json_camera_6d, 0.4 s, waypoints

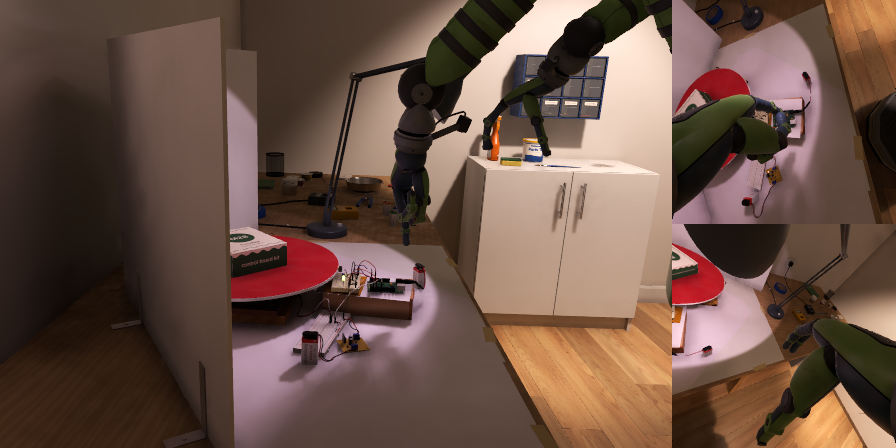R 391 -166 1215, -3 96 26, -69 -21 69, 118, tips 15 -28 141, 23 110 144, 6 110 144. L 144 18 983, 12 99 -12, 33 -16 -93, 0, tips 35 -91 108, 30 -119 144, 5 -30 68. Camera 454, 3 -96 -26
{"right": {"position": [0.391, -0.166, 1.215], "rotation": [-0.719, 0.165, -0.675, -0.694, -0.207, 0.690], "gripper": 0.118, "thumb": [0.015, -0.028, 0.141], "index": [0.023, 0.110, 0.144], "middle": [0.006, 0.110, 0.144]}, "left": {"position": [0.144, 0.018, 0.983], "rotation": [0.934, -0.072, 0.349, 0.335, -0.155, -0.929], "gripper": 0.000, "thumb": [0.035, -0.091, 0.108], "index": [0.030, -0.119, 0.144], "middle": [0.005, -0.030, 0.068]}}

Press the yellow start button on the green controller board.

{"done": true}
